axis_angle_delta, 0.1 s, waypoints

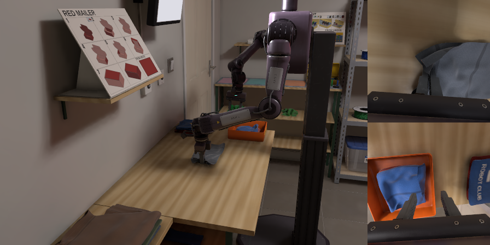R 334 -235 927, 9 0 -100, 100 1 9, 49. L 412 214 794, 1 -15 -99, 4 -99 15, 3. Base. Camera 2 1700 1512, 30 -90 -32, -95 -31 -2

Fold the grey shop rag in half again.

right position: 0.0 0.1 -0.1; gripper: 4.8
left rotation: 0.95 -0.07 0.32 0.5; gripper: 0.3
base: -0.1 0.0 0.0
